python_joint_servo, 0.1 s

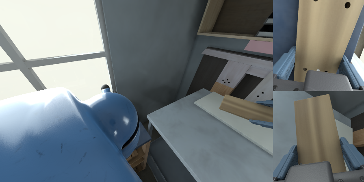R joints -10 64 73 42 -104 -89, 712 40 1242, 25 71 -66, 76 28 59, 90. L joints 82 49 47 0 -96 92, 164 828 866, 0 0 -100, 10 100 0, 89. Torso joints 640. Base. Head 61 37. Camera 73 76 1581, 39 70 -60, 87 -49 0
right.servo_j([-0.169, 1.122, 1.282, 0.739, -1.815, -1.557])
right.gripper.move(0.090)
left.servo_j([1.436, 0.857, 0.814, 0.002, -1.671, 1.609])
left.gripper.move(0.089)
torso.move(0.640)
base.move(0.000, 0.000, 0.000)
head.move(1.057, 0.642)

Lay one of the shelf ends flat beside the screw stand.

right.servo_j([-0.167, 1.121, 1.287, 0.741, -1.817, -1.555])
right.gripper.move(0.080)
left.servo_j([1.436, 0.855, 0.864, 0.002, -1.718, 1.609])
left.gripper.move(0.080)
